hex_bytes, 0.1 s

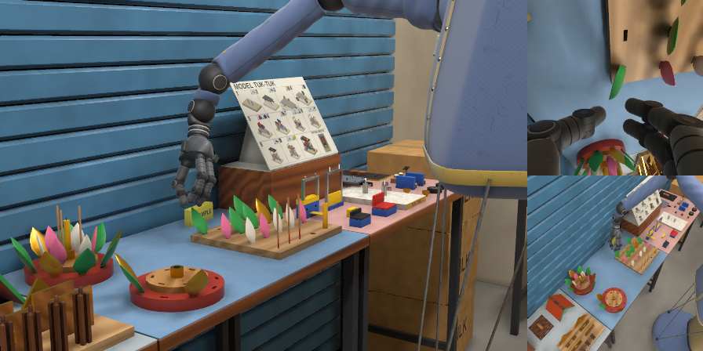R -202 408 1830, -10 85 -52, 74 -29 -61, 23, tips 0 -24 176, 15 22 178, -15 22 178. Base. Camera 503, 0 19 98, 100 1 0

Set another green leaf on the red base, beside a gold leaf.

8327E38147F87EB7BFD90800800800800800800800800800800800800
